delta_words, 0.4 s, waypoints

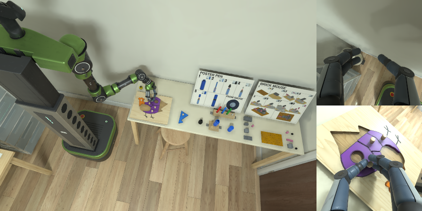R 9 1379 780, 17 73 -67, -79 -30 -53, 3, tips 0 -11 145, 12 6 145, -12 13 147. L -957 1305 1167, -32 77 55, 95 27 18, 39, tips 0 29 145, 12 -27 146, -12 -27 146. Base. Camera 2176, 4 88 47, 100 -4 0

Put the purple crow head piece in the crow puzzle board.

R up 1 cw 1 open 8t500495500i500504500m500504500 L right 0 open 1t500500500 B500500500
